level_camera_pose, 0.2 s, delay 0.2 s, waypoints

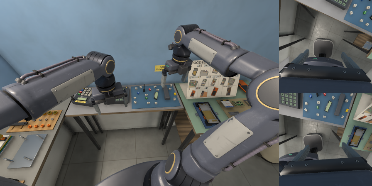R 172 374 442, 0 100 0, 94 0 35, 110. L -121 413 309, 0 100 0, 94 0 35, 110. Base. Camera 704, 0 72 70, 100 0 0
R543594361500600500594500535110 L470603327500600500594500535110 B500500500

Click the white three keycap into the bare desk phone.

R543594362500600500594500535110 L470604329500600500593500535110 B580479500
